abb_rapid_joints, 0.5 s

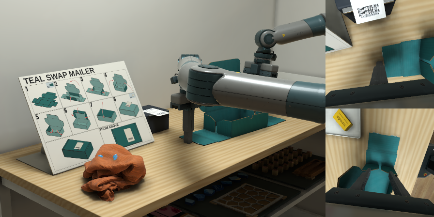R joints 117 37 -120 93 -62 68 -36, 651 -202 73, 2 18 -98, -99 15 0, 68. L joints 95 26 -95 78 -85 89 -137, 703 158 12, 0 0 -100, -15 -99 0, 0. Torso joints 528. Base. Camera -262 1480 554, 61 -75 -26, -77 -63 1
T_ROB_R: MoveAbsJ [117.4,36.6,-120.4,92.7,-62.1,68.4,-35.6], vmax, fine, tool0;
T_ROB_R: g_MoveTo 68.4;
T_ROB_L: MoveAbsJ [95.3,26.4,-94.7,78.2,-84.8,88.7,-137.0], vmax, fine, tool0;
T_ROB_L: g_MoveTo 0.0;
Set_torso [527.8];
Set_base [0.0,0.0,0.0];

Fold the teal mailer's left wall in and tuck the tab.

T_ROB_R: MoveAbsJ [116.4,36.4,-120.8,92.7,-62.6,67.6,-35.6], vmax, fine, tool0;
T_ROB_R: g_MoveTo 69.2;
T_ROB_L: MoveAbsJ [94.7,27.7,-91.2,77.9,-81.1,87.1,-138.3], vmax, fine, tool0;
Set_torso [526.8];
Set_base [0.0,0.1,0.0];
